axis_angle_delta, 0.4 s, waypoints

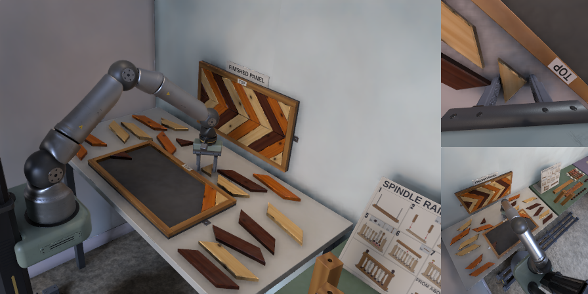R 633 -81 8, 0 0 -100, -68 73 0, 53. Base. Camera -322 -1102 888, 62 62 -49, 73 -68 6

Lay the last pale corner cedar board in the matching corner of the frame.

position: 0.0 0.0 0.0; gripper: 0.9
